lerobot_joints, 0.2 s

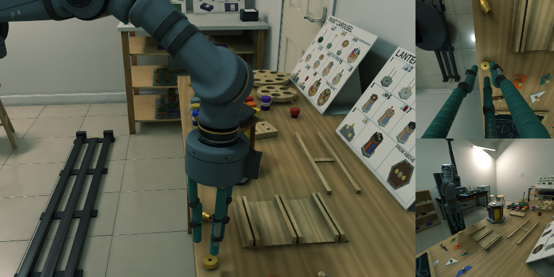R joints -11 38 69 60 -17 63 6, 632 -181 883, -5 2 -100, 77 64 -2, 33. Torso joints 849. Base. Camera 569 -766 1360, 9 90 -43, 100 -10 0
{"j1.pos": -11.4, "j2.pos": 38.3, "j3.pos": 69.0, "j4.pos": 59.9, "j5.pos": -17.3, "j6.pos": 63.4, "j7.pos": 6.3, "grip.pos": 26, "t1.pos": 849.0, "forward.pos": 0.0, "left.pos": 0.0, "turn_left.pos": 0.0}

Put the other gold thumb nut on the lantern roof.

{"j1.pos": -11.5, "j2.pos": 38.5, "j3.pos": 70.5, "j4.pos": 59.3, "j5.pos": -17.3, "j6.pos": 61.9, "j7.pos": 6.8, "grip.pos": 26, "t1.pos": 848.6, "forward.pos": 0.0, "left.pos": 0.1, "turn_left.pos": 0.0}
